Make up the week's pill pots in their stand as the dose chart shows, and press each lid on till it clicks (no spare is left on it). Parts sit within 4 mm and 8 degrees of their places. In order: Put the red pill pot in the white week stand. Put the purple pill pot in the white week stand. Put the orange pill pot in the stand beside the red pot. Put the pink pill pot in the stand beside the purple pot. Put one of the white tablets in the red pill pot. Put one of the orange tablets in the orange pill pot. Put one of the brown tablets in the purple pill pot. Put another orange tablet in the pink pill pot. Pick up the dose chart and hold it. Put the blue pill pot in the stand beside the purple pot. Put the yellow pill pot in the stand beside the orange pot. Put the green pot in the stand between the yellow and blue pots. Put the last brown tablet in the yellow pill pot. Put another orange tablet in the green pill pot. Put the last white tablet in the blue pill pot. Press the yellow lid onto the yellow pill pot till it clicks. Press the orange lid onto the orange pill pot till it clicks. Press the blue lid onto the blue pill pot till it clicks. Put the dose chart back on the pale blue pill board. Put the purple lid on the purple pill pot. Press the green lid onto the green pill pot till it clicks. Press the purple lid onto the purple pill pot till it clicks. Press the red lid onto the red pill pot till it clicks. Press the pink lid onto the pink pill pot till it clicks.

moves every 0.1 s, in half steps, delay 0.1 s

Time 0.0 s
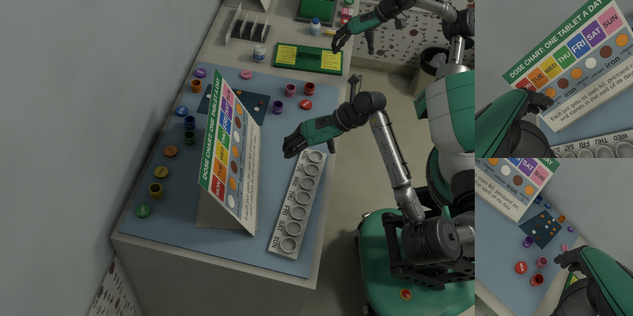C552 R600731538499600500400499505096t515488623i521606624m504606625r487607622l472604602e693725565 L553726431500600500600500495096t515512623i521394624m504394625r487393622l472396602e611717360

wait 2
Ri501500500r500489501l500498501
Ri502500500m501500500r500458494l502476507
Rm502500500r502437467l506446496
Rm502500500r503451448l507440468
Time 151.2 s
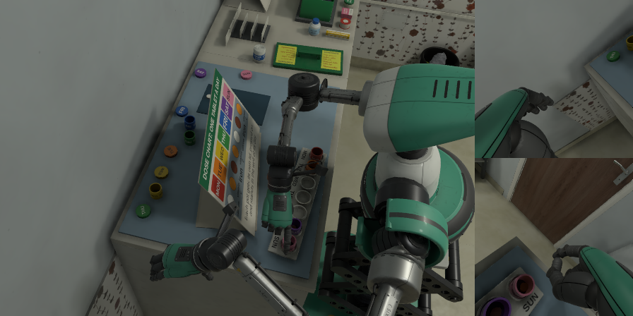C552 R535766391501600504495504400000t533578595i529610621m506540564r490538559l478537555e556737494 L477740352500600500597500476096t515512623i521394624m504394625r487393622l472396602e565718297

R484486455492500503500
R488488466
R493494481
hold
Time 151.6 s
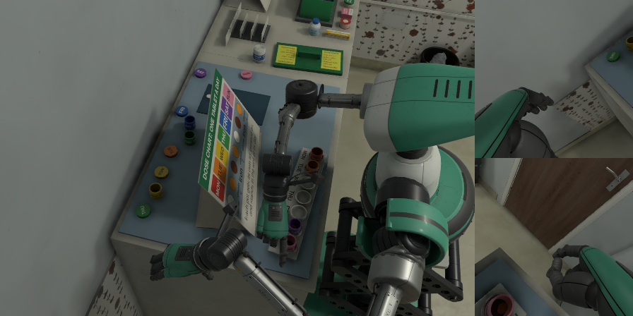C552 R532763382500600500495500400000t533578595i529610621m506540564r490538559l478537555e554736485 L477740352500600500597500476096t515512623i521394624m504394625r487393622l472396602e565718297

hold
hold
R500498500
R501500504
R508506521502500499500
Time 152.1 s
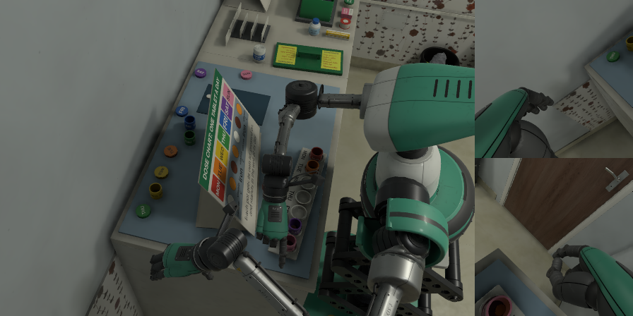C552 R532763382499600500495500400000t533578595i529610621m506540564r490538559l478537555e554735484 L477740352500600500597500476096t515512623i521394624m504394625r487393622l472396602e565718297

R516516543504500501500
R522524566506500500500
R525528580508500499500
R526530582508500497500e528508571
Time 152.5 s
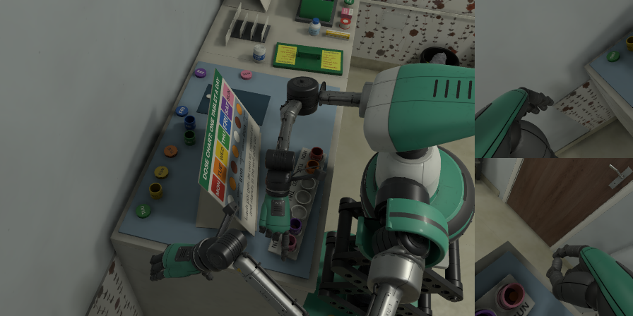C552 R534766390499600502495502400000t533578595i529610621m506540564r490538559l478537555e556737492 L477740352500600500597500476096t515512623i521394624m504394625r487393622l472396602e565718297

R525530574506500498500
R517538553504500499500
R511546530
R505546513
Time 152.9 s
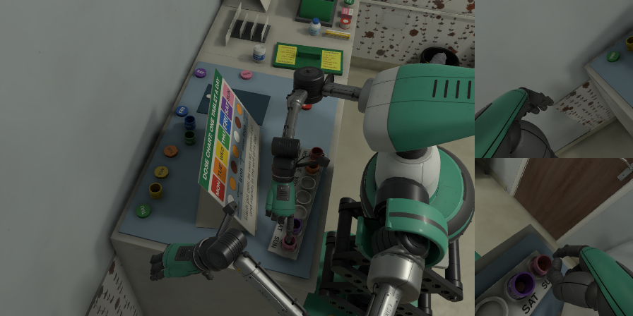C552 R539772405500600506495506400000t533578595i529610621m506540564r490538559l478537555e562740505 L477740352500600500597500476096t515512623i521394624m504394625r487393622l472396602e565719297

R501538504
R500526500
R502516499
R500508500
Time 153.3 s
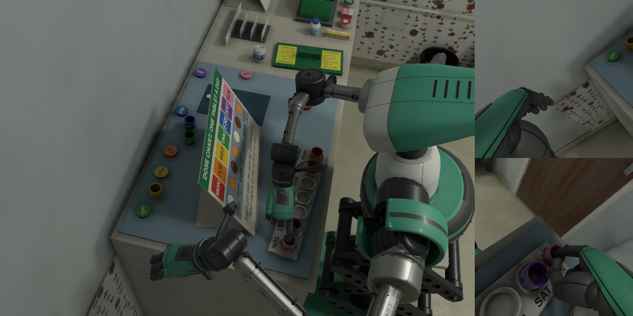C552 R540781407500600506495506400000t533578595i529610621m506540564r490538559l478537555e564744507 L477740352500600500597500476096t515512623i521394624m504394625r487393622l472396602e565719297

hold
R503500501
R508500504
R508500504
